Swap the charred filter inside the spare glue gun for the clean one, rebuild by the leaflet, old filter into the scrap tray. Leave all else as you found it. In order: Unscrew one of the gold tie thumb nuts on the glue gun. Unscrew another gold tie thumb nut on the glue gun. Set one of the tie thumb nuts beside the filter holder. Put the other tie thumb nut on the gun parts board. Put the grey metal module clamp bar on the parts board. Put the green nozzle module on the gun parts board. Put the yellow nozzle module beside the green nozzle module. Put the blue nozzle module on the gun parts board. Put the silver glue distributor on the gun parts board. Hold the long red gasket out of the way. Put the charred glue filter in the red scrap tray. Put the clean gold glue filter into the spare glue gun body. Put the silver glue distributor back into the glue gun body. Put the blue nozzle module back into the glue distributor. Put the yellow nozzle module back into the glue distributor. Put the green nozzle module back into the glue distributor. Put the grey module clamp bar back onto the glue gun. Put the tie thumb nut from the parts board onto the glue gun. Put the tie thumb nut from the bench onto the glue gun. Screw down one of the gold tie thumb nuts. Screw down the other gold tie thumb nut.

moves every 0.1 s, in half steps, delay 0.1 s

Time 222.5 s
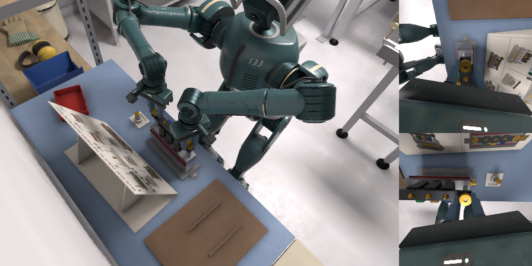C556 R474703409500600500416500554025e445654478 L503702377500600500412500453027e571620359

R500502500500530500509 L500500500500530500507
R500500500500564500500 L500500500500564500500
R502498501500594500500 L500500500500594500500
R500498500500608500500 L501500498500608500500
R500500500499610497500e505480504 L501500498500610500500
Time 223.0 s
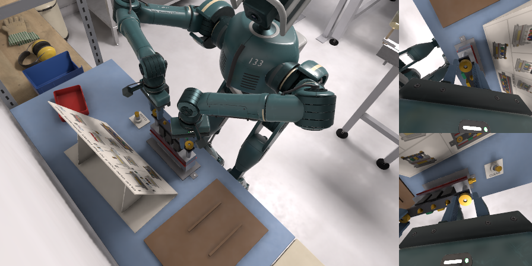C556 R474703409500600500448500585034e445652478 L503702377500600500400500496034e571624356

R500500500499610497500 L500500500500610500500
R500500500498612499500 L500500500500610500500e499524483
R500500500500612500500 L500500500501610498500
R500500500500610500500 L500502500501610498500
R498500499498610499500 L500502500502610501500
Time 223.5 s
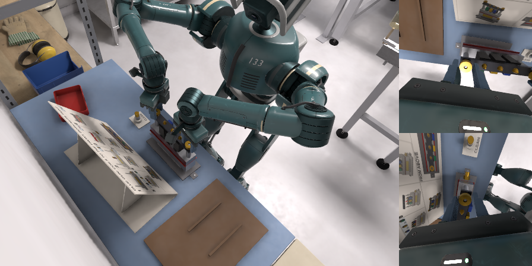C556 R474703409500600500548500588034e446647478 L503702377500600500446500584034e571632350

R500500500498610499500 L500500500502610501500e502522488
R500500500499610497500e508480502 L500500500500612500500
R500500500498610499500 L500500500500612500500
R500500500500612500500 L500500500500610500500
R500500500501612498500 L500500500501610498500
